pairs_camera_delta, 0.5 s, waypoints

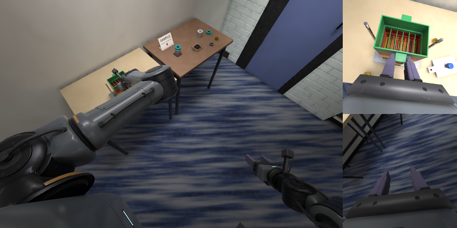R 363 194 581, 5 -15 99, 100 7 -4, 54. L -319 -192 907, -44 -8 90, 74 -59 31, 27. Base. Head 46 63. Camera 871, 0 -45 -89

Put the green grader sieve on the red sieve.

R: position x=+0 y=+0 z=+0 | L: position x=+0 y=+1 z=+2 rotation rx=+0.1 ry=+0.0 rz=+0.0 grip=+27 | base forward=+0 left=+0 turn_left=+0.0
